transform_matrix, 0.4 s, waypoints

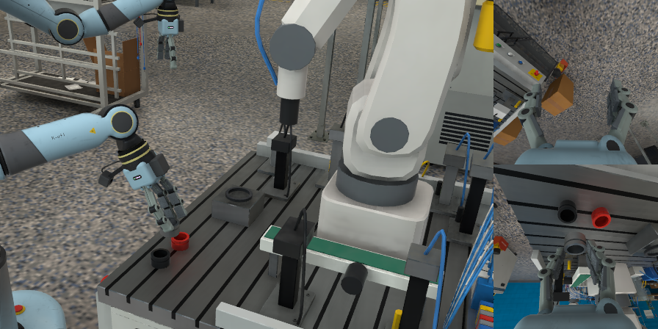R 445 -476 100, 39 -25 -88, 55 83 1, 39. L 615 241 242, 0 0 -100, 0 100 0, 104. Camera 222 -1385 661, 35 84 -42, 93 -37 5
right matrix: -0.734 0.553 0.394 0.445 0.492 0.833 -0.253 -0.476 -0.468 0.009 -0.883 0.100; gripper: 0.039
left matrix: -1.000 0.001 0.000 0.615 0.001 1.000 0.002 0.241 0.000 0.002 -1.000 0.242; gripper: 0.104

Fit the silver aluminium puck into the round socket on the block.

right matrix: -0.850 0.248 0.464 0.567 0.220 0.969 -0.114 -0.387 -0.478 0.005 -0.878 0.120; gripper: 0.027
left matrix: -1.000 0.001 0.000 0.615 0.001 1.000 0.001 0.241 0.000 0.001 -1.000 0.242
